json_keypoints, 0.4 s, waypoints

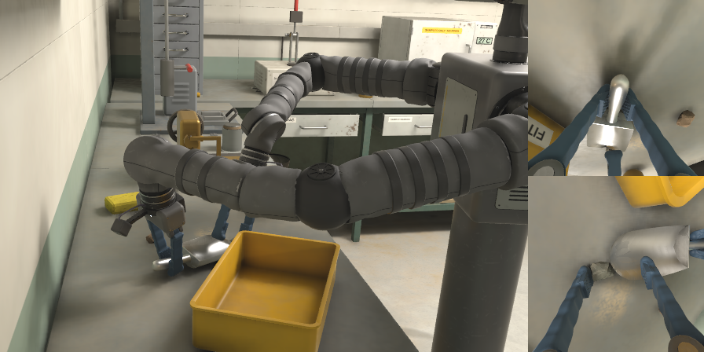R 541 -64 32, 24 29 -93, 60 71 37, 72. L 656 70 20, -9 -26 -96, 67 -73 13, 12. Camera 494 1093 557, -2 -95 -32, -100 0 4
{"right": {"points": [511.8, -98.3, 143.3, 513.4, -96.6, 14.8, 568.4, -31.4, 49.3]}, "left": {"points": [667.0, 101.1, 135.7, 666.7, 57.9, 22.6, 645.0, 81.5, 18.2]}}

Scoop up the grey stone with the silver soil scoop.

{"left": {"points": [654.1, 101.2, 164.6, 663.3, 73.6, 47.8, 648.8, 87.2, 45.2]}}
